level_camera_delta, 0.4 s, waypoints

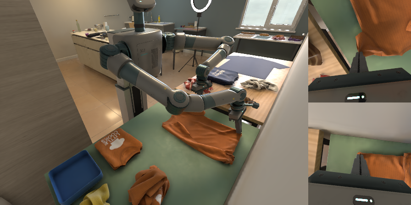R 493 654 608, 28 95 -12, -69 11 -72, 2. L 314 623 874, 5 100 3, -88 6 -47, 3. Base. Camera 699, -2 57 82, 100 4 0

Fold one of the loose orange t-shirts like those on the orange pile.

R508522508489500508498 L516551517498515506497 B500500500
